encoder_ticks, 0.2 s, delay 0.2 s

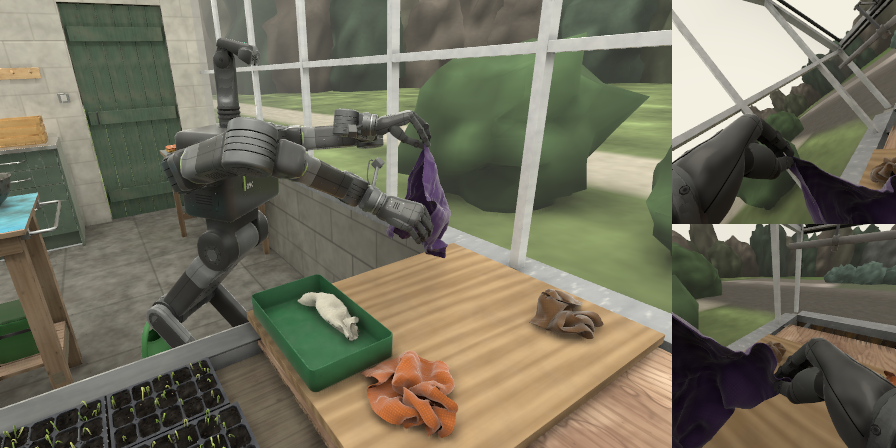R joints 113 27 -125 106 -153 51 -29, 596 -42 992, 41 52 -75, 89 -40 20, 0, tips 15 40 125, 22 52 126, 4 49 126, -13 47 121, -28 49 109. L joints 93 27 -74 116 10 -102 75, 562 90 1186, 72 16 -68, -67 -10 -73, 0, tips 14 -41 125, 22 -52 126, 4 -52 125, -13 -47 122, -28 -49 109. Torso joints 280. Base. Camera 743 -998 1379, -35 86 -36, 93 37 -4
3330,2357,629,3252,304,2633,1715,0,15,40,125,22,52,126,4,49,126,-13,47,121,-28,49,109,3111,2356,1202,3364,2166,891,2897,0,14,-41,125,22,-52,126,4,-52,125,-13,-47,122,-28,-49,109,280,0,0,2048

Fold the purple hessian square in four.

3289,2432,679,3249,203,2542,1567,0,16,52,121,21,44,123,5,44,124,-13,47,121,-28,49,109,3076,2386,1187,3406,2132,897,2930,0,16,-53,121,21,-44,123,5,-48,124,-12,-47,122,-28,-49,109,281,0,0,2048
